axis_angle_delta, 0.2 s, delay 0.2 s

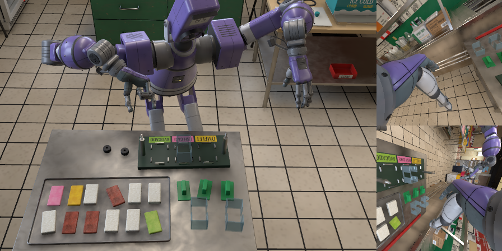R 435 -229 1129, 80 2 -60, -13 98 -14, 45, tips 15 5 125, 15 87 125, 6 43 74, -10 40 65. L 500 294 1132, 0 0 -100, -100 0 0, 96, tips 15 12 123, 21 -106 124, 4 -106 125, -13 -107 122. Base. Camera 1426 -369 2019, -68 21 -70, 27 96 3

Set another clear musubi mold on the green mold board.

right position: 2.2 -1.5 0.4; rotation: 0.71 -0.59 0.39 9.6; gripper: 4.5; thumb: 0.0 0.0 0.0; index: 0.0 0.0 0.0; middle: 0.0 0.0 0.0; ring: 0.0 0.0 -0.1
left position: 0.0 0.0 0.0; rotation: 0.87 -0.49 0.10 0.1
base: 0.0 0.0 0.0
